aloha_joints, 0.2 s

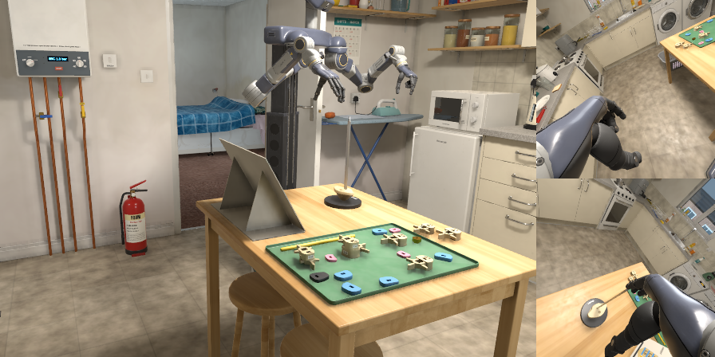R joints 101 60 -56 117 73 -95 0, 352 -420 1155, 0 0 -100, 100 0 0, 96, tips 15 -12 123, 21 106 124, 4 106 125, -13 107 122, -28 104 102. L joints 72 67 -60 109 78 -86 11, 454 260 1160, -6 -17 -98, -94 34 0, 43, tips 15 -7 124, 15 -86 125, 6 -43 75, -10 -40 66, -21 -39 59. Torso joints 698. Base. Camera 1135 -2052 1275, -53 81 -25, 84 55 1
[1.249, 1.164, -1.056, 1.908, 1.365, -1.501, 0.198, 0.45, 0.015, -0.007, 0.124, 0.015, -0.086, 0.125, 0.006, -0.043, 0.075, -0.010, -0.040, 0.066, -0.021, -0.039, 0.059, 1.766, 1.050, -0.972, 2.048, 1.273, -1.650, 0.005, 1.00, 0.015, -0.012, 0.123, 0.021, 0.106, 0.124, 0.004, 0.106, 0.125, -0.013, 0.107, 0.122, -0.028, 0.104, 0.102, 0.698, 0.000, 0.000, 0.000]

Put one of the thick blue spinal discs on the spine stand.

[1.250, 1.164, -1.055, 1.911, 1.365, -1.501, 0.200, 0.45, 0.014, -0.007, 0.124, 0.015, -0.086, 0.125, 0.006, -0.043, 0.075, -0.010, -0.040, 0.065, -0.021, -0.039, 0.059, 1.769, 1.049, -0.971, 2.048, 1.275, -1.650, 0.002, 1.00, 0.015, -0.012, 0.123, 0.021, 0.106, 0.124, 0.004, 0.106, 0.125, -0.013, 0.107, 0.122, -0.028, 0.104, 0.102, 0.698, 0.010, 0.007, -0.013]
